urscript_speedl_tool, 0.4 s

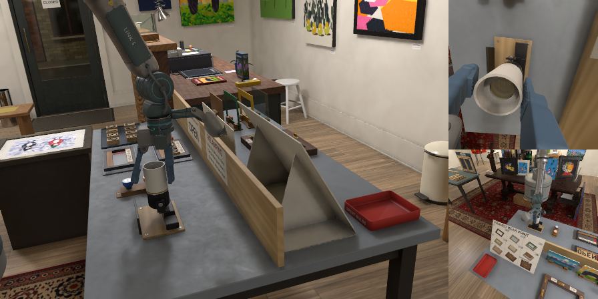R -182 435 949, 1 100 1, 99 -1 10, 76. Base. Camera 559, -3 36 93, 100 7 0

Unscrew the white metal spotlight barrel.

speedl(in_tool([0.000, -0.004, -0.001, 0.00, 0.01, 0.04]), a=5)
rq_move(128)
set_base([0.000, 0.000, 0.000])
